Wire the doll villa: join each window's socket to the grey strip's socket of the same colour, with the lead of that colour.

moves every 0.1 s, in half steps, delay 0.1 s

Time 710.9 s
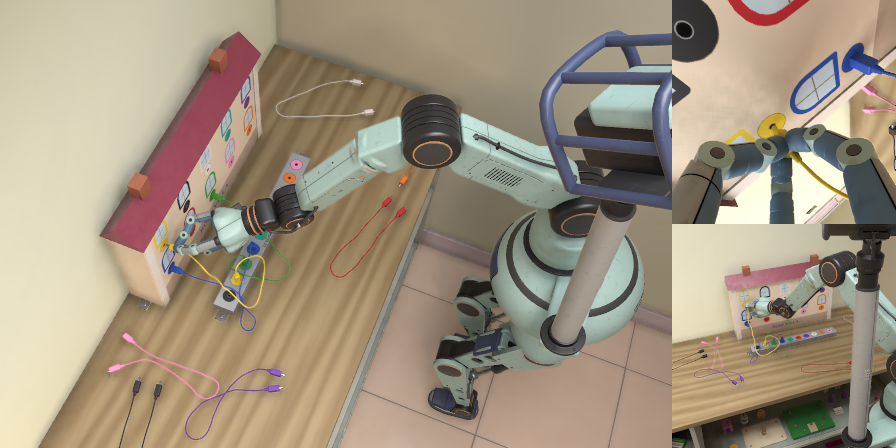C561 R430854434407532481531538413002t500496643i511504645m489504645e549772447

R493500502t500512492
R493500502i464488470m536488470
R489500504
R489500504m535489471
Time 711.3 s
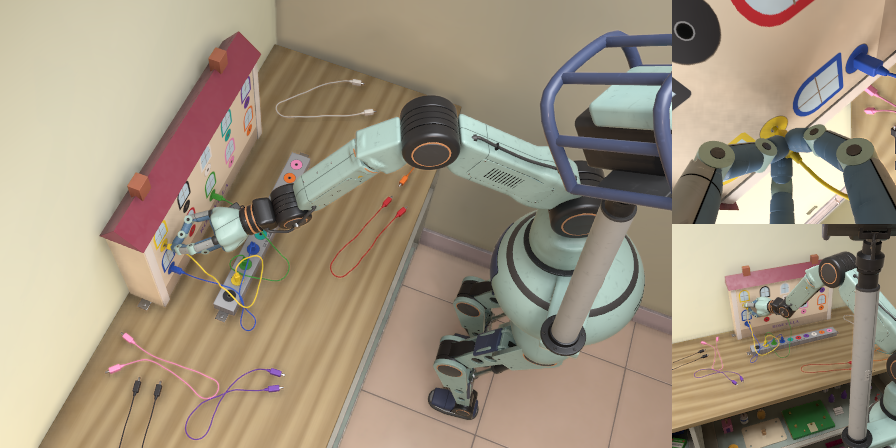C561 R429854434407532481531538413002t500496643i511504645m489504645e548773448

R492502504t500512493
Ri465489471
Rt500511493
R495502503
hold
R491502505
R486502507
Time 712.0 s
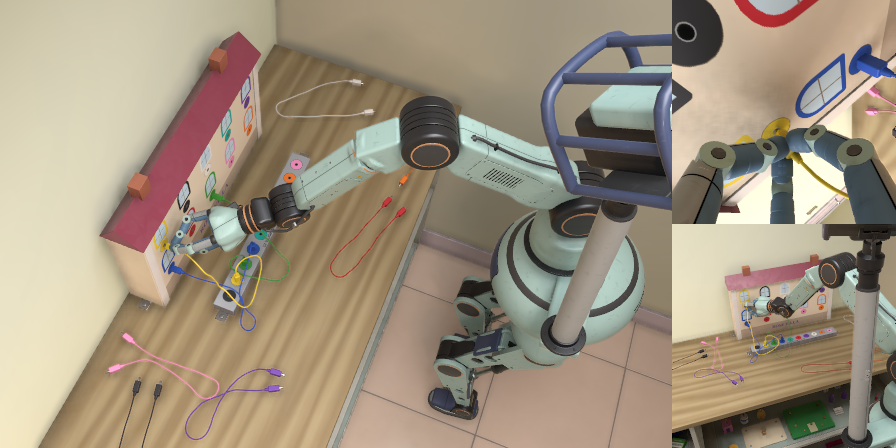C561 R428854434407532481531538413002t500496643i511504645m489504645e548774448

R481502508
R480502509t500510494
R484502507t500517487i469483474m532483473
hold
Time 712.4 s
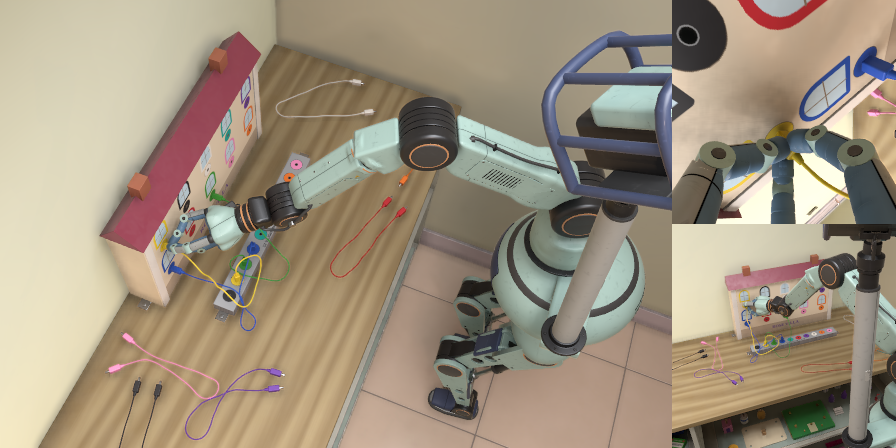C561 R427854435407532481531539413002t500497642i510505645m489505645e548775448

hold
R492502504t500508495i483491489m518490489
R499502502t500500501i499500500m501500500
R502502501t500497500i501501500m499501500
R502502501t500496500i503502500m497502500
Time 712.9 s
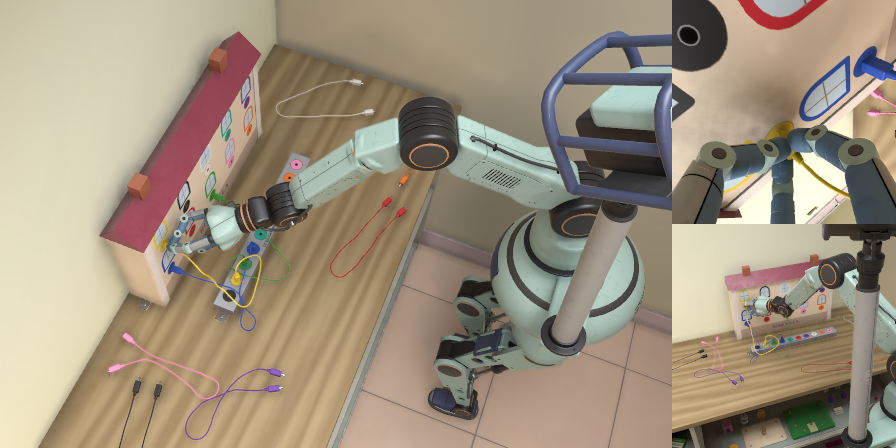C561 R427854435407532481531538413004t500497643i512506645m488506646e548774448

R501502498t500489501i506503500m495503500
Rt500488503i507505501m494504500
R506498499t500489503i504503501m495505500
R512496502t500493503m499502501
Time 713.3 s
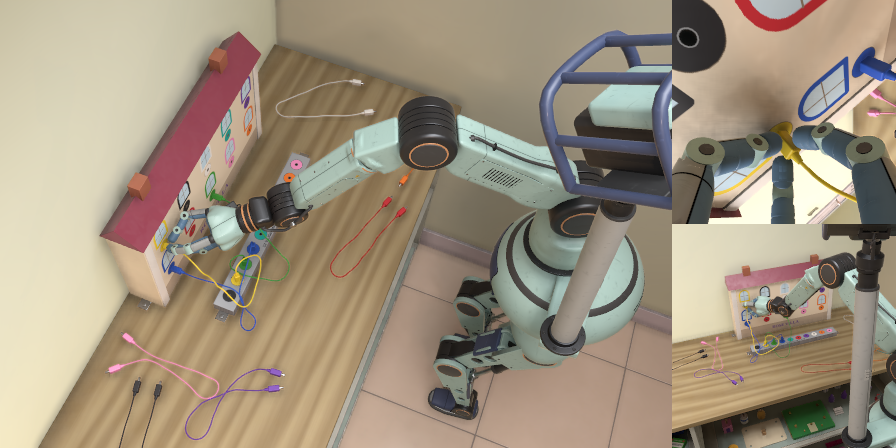C561 R427854435407532481531538413020t500486644i518510646m482509646e548774448

R527494499
R542490496502500501500t500498501
R551490495509492502500
R551490501517484501500t500499500
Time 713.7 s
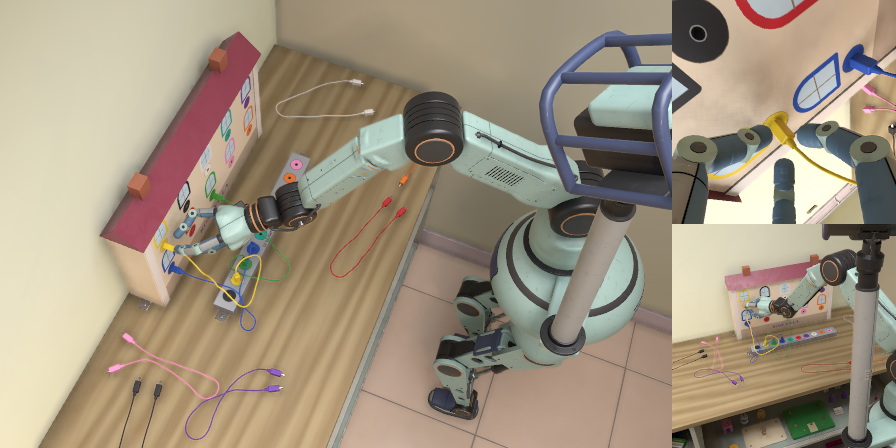C561 R434852434407531481531540414025t500480646i518510646m482511647e552768448

R550494505527474504500
R549496506536464506500
R551498508543456507500
R554498510545454508500
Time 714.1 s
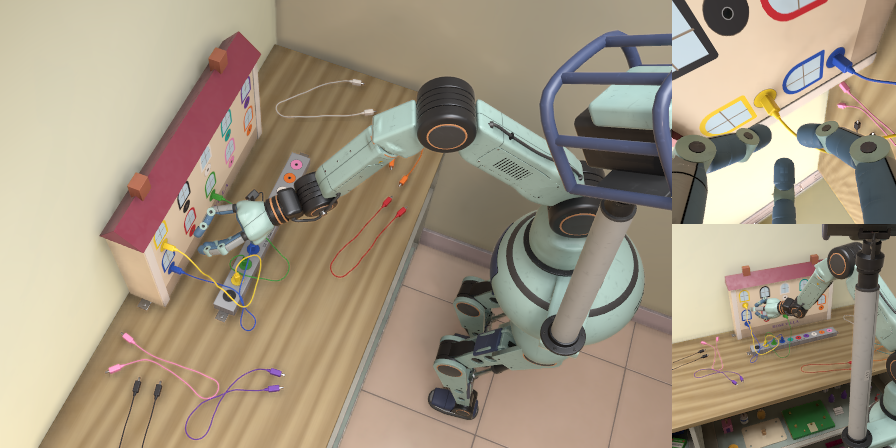C561 R446851435411534469546559433025t500480646i518510646m482511647e557762453

R557498513544452510500
R555500514544448510500
R556504517544448510500
R554504519541448510500
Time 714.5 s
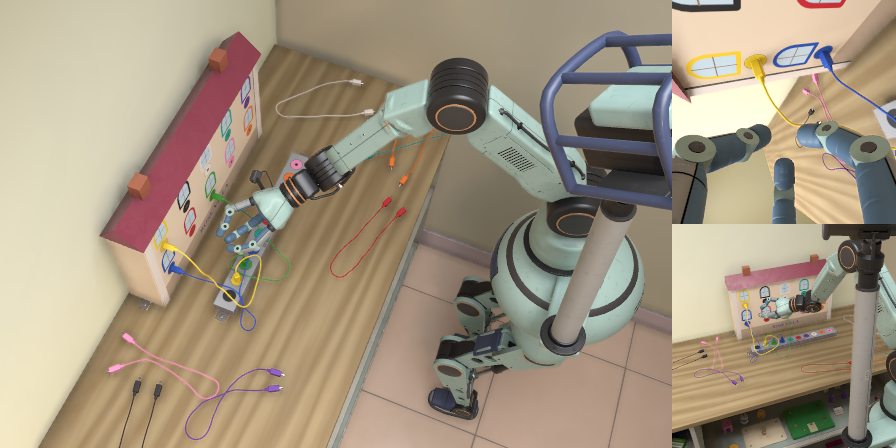C561 R457851437421540453556577470025t500480646i518510646m482511647e560759458

R553504520538446510500
R553508523538444510500
R553508523537442512500
R552508522535442513500
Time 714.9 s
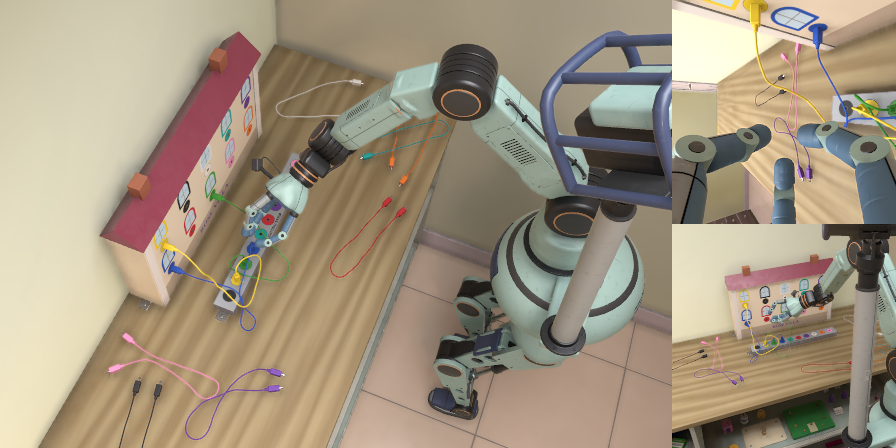C561 R471853441441551438550584522025t500480646i518510646m482511647e564757465

R551510523534442512500
R549510525532442511500
R548512526530440511500
R550514528528438510500
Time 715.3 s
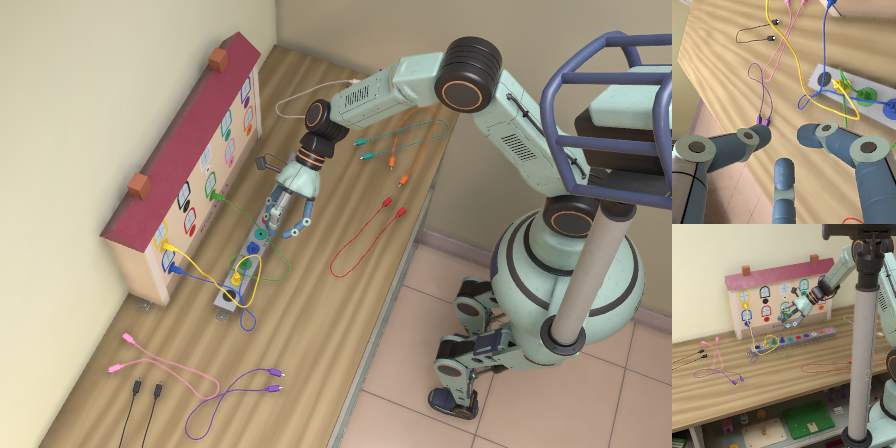C561 R482855446464563431524577559025t500480646i518510646m482511647e565757468

R548514526526438509500
R547516525525438510500
R548518526524436509500
R547518528522436508500
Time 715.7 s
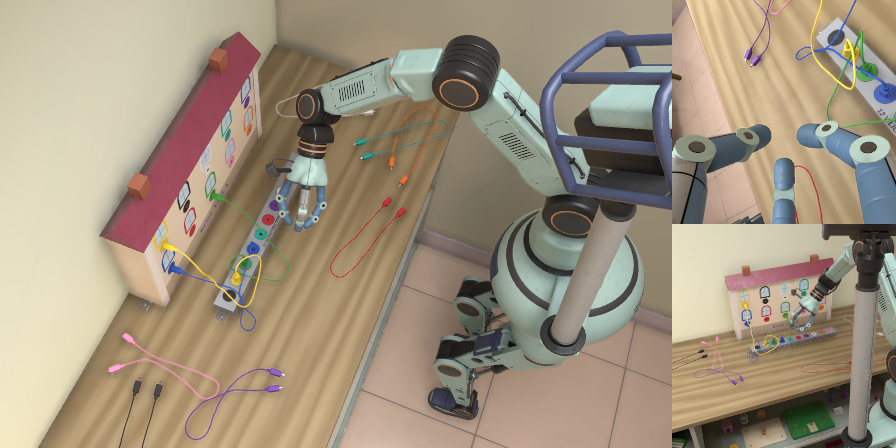C561 R492858451486573433492566574025t500480646i518510646m482511647e564758469

R545518527521436506500
R544518525519434505500
R545520527517434501500
R545520527516434500500
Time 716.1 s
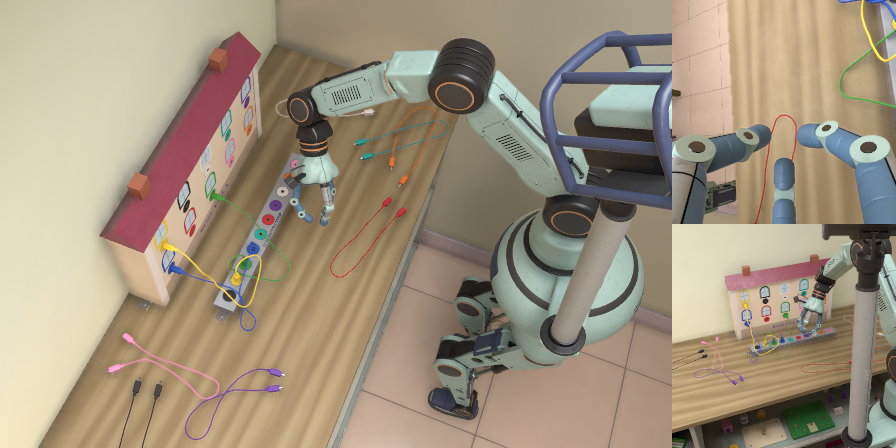C561 R505863458515584447448552568025t500480646i518510646m482511647e561761468

R544522525514434501500
R543522527513434500500
R543524527513434497500
R544526525512434495500
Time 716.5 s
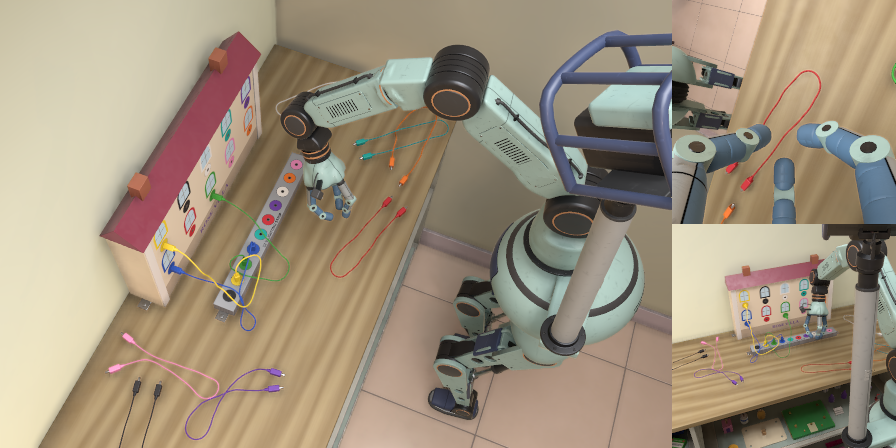C561 R514868464533588465423546544025t500480646i518510646m482511647e560761466

R544528525511434493500
R543528527511434493500
R541528526510434490500
R541530526510434488500
